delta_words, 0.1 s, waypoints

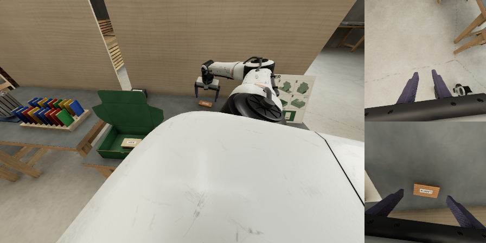R 175 493 753, 13 94 31, -93 0 37, 128. L -391 226 -290, -27 96 9, 28 -1 96, 40. Base. Head -70 44. Camera 1361, 0 70 72, 100 0 0

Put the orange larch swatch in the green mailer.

R down 4 away 8 ccw 1 L right 0 tipaway 0 B500500500 E501500
